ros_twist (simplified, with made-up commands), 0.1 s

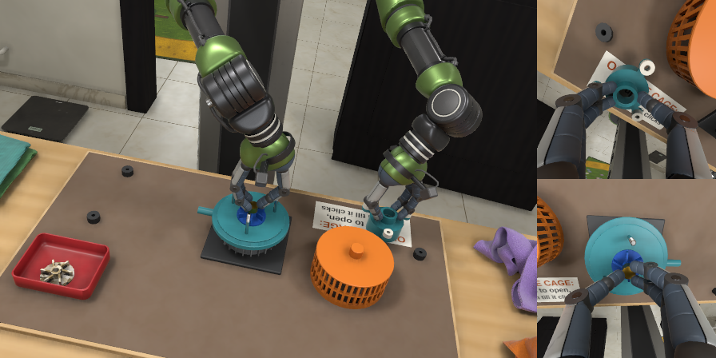R 492 -32 111, -1 -7 -100, -14 -99 7, 7, tips 0 -11 144, 12 13 147, -12 13 147. L 477 235 72, -1 5 -100, 26 -96 -5, 26, tips 0 22 145, 12 -21 146, -12 -22 146. Base. Camera 1149 -153 740, -74 16 -65, 10 99 12

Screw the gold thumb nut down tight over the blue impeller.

right_twist: {linear: {x: -0.001, y: -0.003, z: -0.005}, angular: {x: 0.03, y: 0.00, z: -0.02}}
right_gripper: {position: 0.000}
right_thumb: {thumb_x: 0.000, thumb_y: 0.000, thumb_z: 0.000}
right_index: {index_x: 0.000, index_y: -0.010, index_z: -0.006}
right_middle: {middle_x: 0.000, middle_y: 0.000, middle_z: 0.000}
left_twist: {linear: {x: 0.000, y: 0.000, z: 0.000}, angular: {x: 0.00, y: 0.00, z: 0.00}}
left_gripper: {position: 0.011}
left_thumb: {thumb_x: 0.000, thumb_y: 0.000, thumb_z: 0.000}
left_index: {index_x: 0.000, index_y: 0.000, index_z: 0.000}
left_middle: {middle_x: 0.000, middle_y: 0.000, middle_z: 0.000}
cmd_vel: {linear: {x: 0.000, y: 0.000}, angular: {z: 0.00}}
